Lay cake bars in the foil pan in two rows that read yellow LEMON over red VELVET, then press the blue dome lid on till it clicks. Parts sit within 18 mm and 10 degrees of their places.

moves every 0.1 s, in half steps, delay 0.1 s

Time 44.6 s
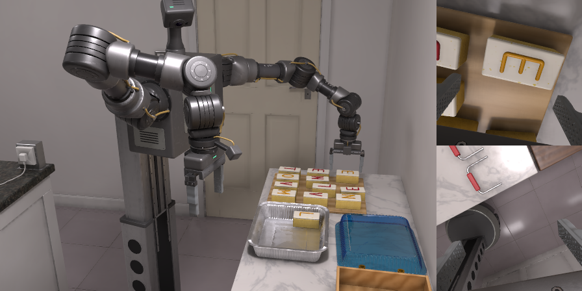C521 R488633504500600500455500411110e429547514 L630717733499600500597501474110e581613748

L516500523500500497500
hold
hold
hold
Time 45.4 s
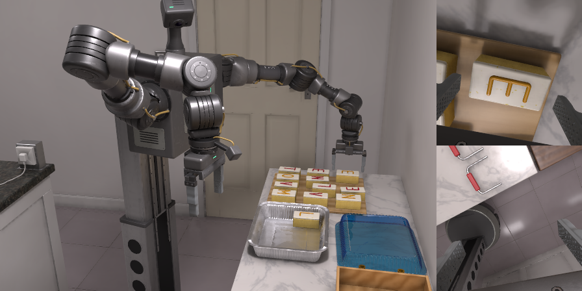C521 R488633504500600500455500411110e429547514 L633720737500600500596500473110e581616746

L500530500
L500520500
L500510500
hold
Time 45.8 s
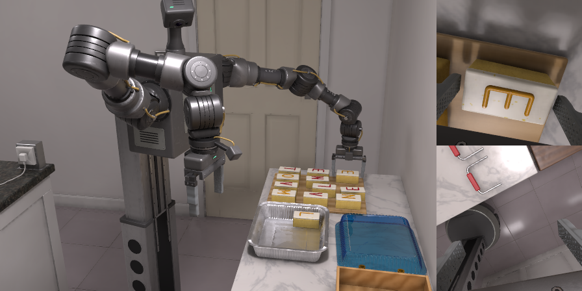C521 R488633504500600500455500411110e429547514 L633726737500600500596500473110e581620743

hold
L499500501500500500470
hold
L500500500
hold
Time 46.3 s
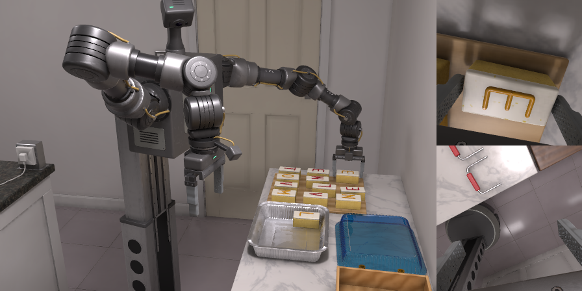C521 R488633504500600500455500411110e429547514 L633726737500600500596500473096e581621743

hold
hold
hold
hold
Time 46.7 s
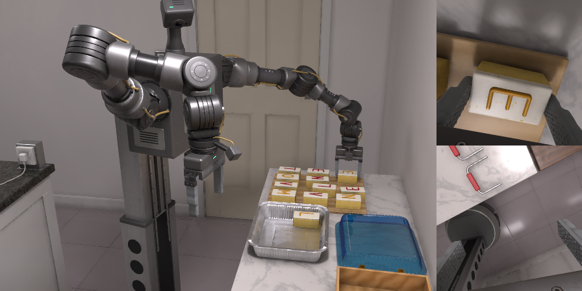C521 R488633504500600500455500411110e429547514 L633726737500600500596500473081e582621743

L500498500
L500490500
L500478500
L500452500e499460520
L496428496
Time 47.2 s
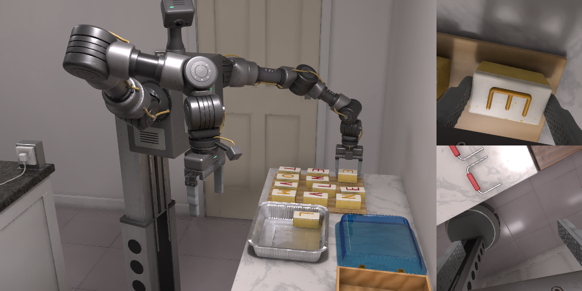C521 R488633504500600500455500411110e429547514 L633724737500600500596500473080e581619744

L483422475
L467434449
L453460426
L444484410501498501500
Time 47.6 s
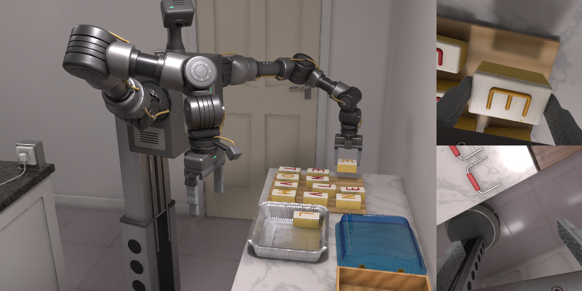C521 R488633504500600500455500411110e429547514 L629710732501600500596499473081e580609751

L442500404e508494485
L442502401
L443502406
L440504406499498501500
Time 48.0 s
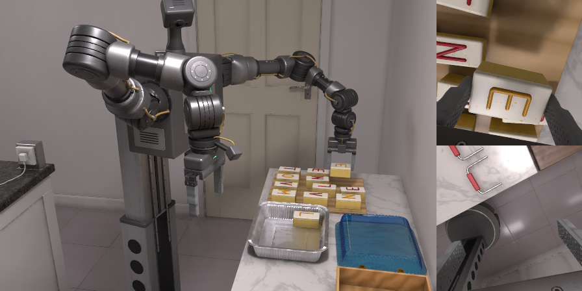C521 R488633504500600500455500411110e429547514 L618708712500600501597500474080e581607749

L439504407
L440502406
L442502404e521508440
L440504403500498500500e523506427
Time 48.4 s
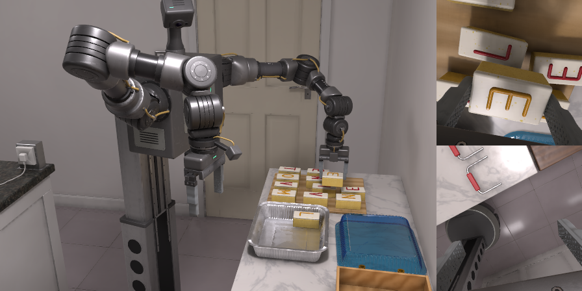C521 R488633504500600500455500411110e429547514 L605709693500600500597500475080e584609741

L440502403
L441502407
L440502406
L440502406
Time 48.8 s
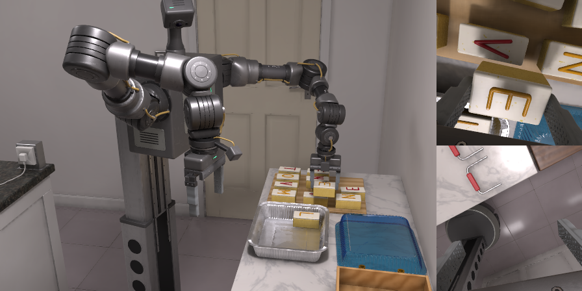C521 R488633504500600500455500411110e429547514 L593709672500600500597500476080e588612725

L439502407
L440502406499498501500e500514400
L443502406e495508401
L446502411500498500500
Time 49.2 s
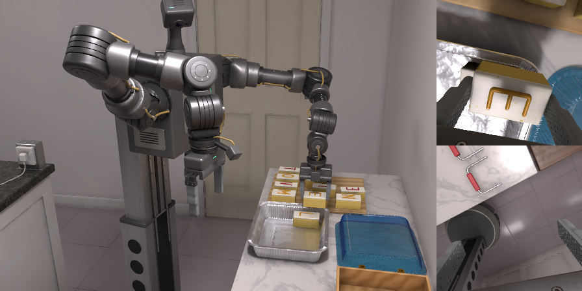C521 R488633504500600500455500411110e429547514 L580710652500600500597500477080e590615706

L456502432
L469502452
L484500477
hold
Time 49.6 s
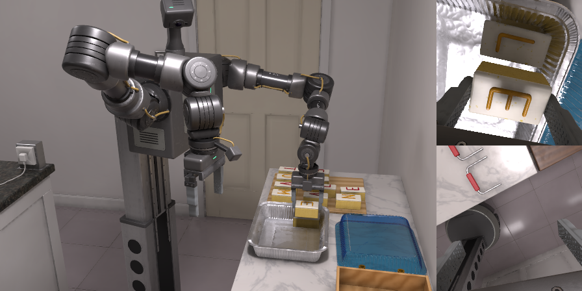C521 R488634503500600500455500411110e429547514 L571711637500600500598500478080e587617689

hold
hold
L501512499
L500528497
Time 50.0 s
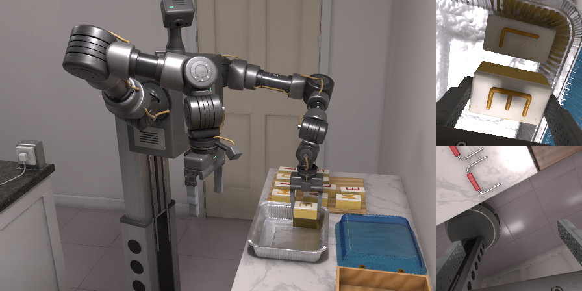C521 R488633504500600500455500411110e429547514 L570711636500600500597500478080e587617688

L500544500
L500552503
L500552503
L500548506
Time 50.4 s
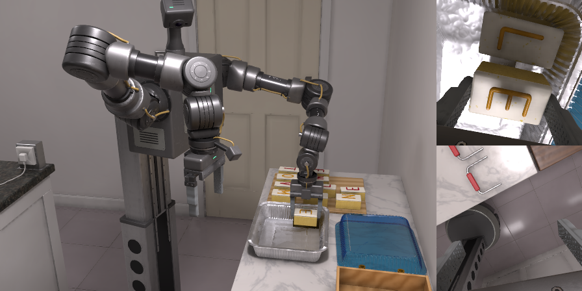C521 R488633504500600500455500411110e429547514 L570719636500600500597500478080e586623688

L501536504
L501524504
L500512503
L499506501500500500516
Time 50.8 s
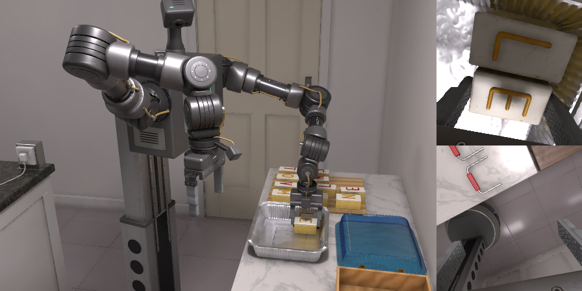C521 R488633504500600500455500411110e429547514 L571727637500600500597500478080e584629688

L500502500
hold
hold
L500498500
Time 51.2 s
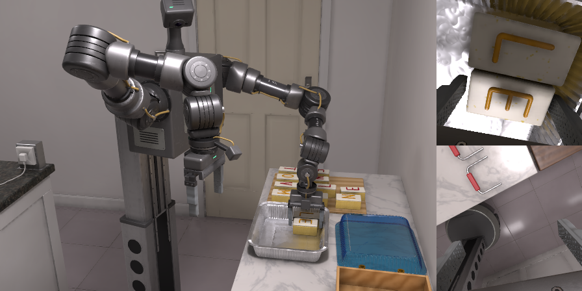C521 R488633504500600500455500411110e429547514 L570728637500600500598500478096e584629688

L500488500
L501474501e507478499
L500454500e511464500
L498440507500500500513
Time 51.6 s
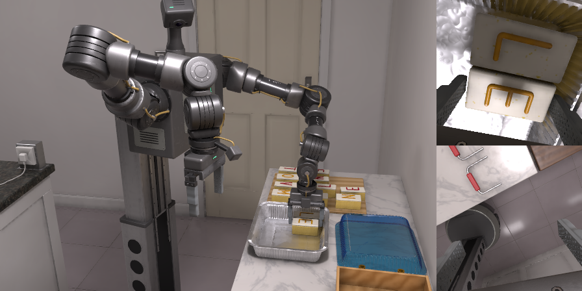C521 R488633504500600500455500411110e429547514 L570725637500600500597500478096e585627688

L493442534
L487456566
L481478591
L479496601
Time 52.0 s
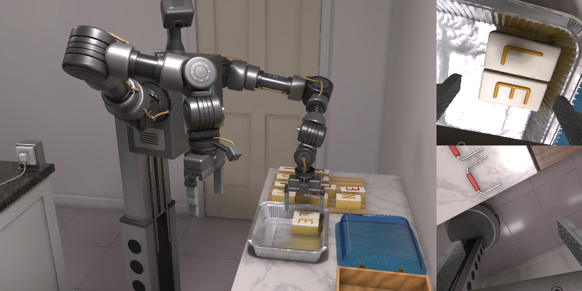C521 R488634503500600500455500411110e429547514 L569714644500600500597500478109e588620695

L477508608501502501500
L477510605e498500595
L476508604500502500500
L476508604
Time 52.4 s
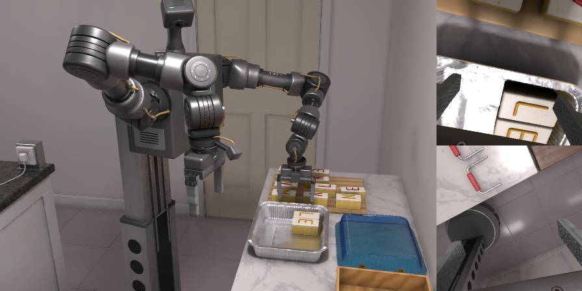C521 R488633504500600500455500411110e429547514 L564715666500600500597500477109e588620714

L478510602501502501500
L481508597
L486506576
L488506552500502500500
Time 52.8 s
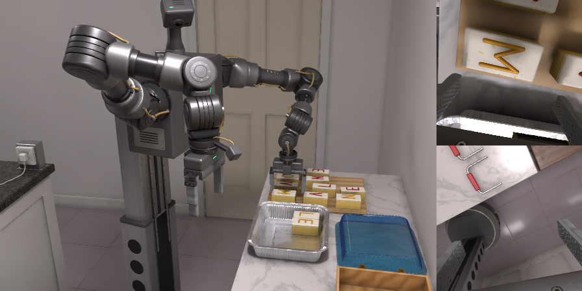C521 R488633504500600500455500411110e429547514 L560716687500600500597500476109e584621736

L493502525
L497500508
hold
hold
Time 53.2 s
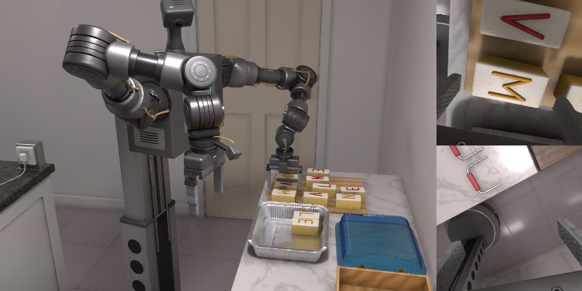C521 R488633504500600500455500411110e429547514 L558717694500600500597500475109e581621744

L501512499
L501524499
L501534499
L500536497
